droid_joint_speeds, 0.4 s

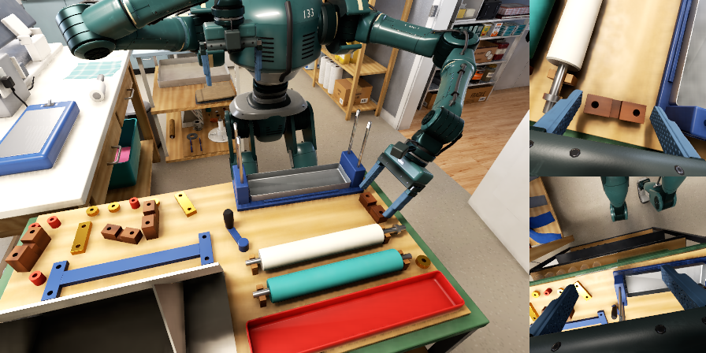R joints 106 52 -68 137 -56 105 -88, 254 -174 275, 0 0 -100, 0 100 0, 110. L joints 86 38 -100 82 112 -56 127, 533 112 57, 3 -50 -87, -100 -5 -1, 90. Torso joints 403. Base. Camera 934 -265 548, -73 18 -66, 25 97 -1

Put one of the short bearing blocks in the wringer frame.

[0.00, 0.00, 0.00, 0.00, 0.00, 0.00, 0.00, 0.00, -0.10, -0.03, -0.01, -0.05, -0.04, 0.08, -0.03, 0.18, 0.000, 0.000, 0.000, 0.000]
